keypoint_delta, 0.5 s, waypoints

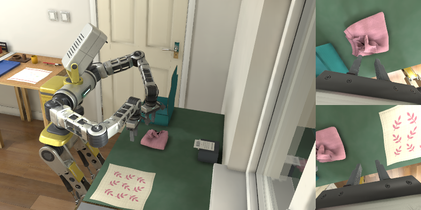R -83 972 1303, 0 100 0, -28 0 -96, 41. L 0 1000 1497, 0 100 0, -73 0 -69, 38. Base. Camera 1124, 2 51 86, 100 -5 0

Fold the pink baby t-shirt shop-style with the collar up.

R500500500 L545540478515501496488500506 B500500500
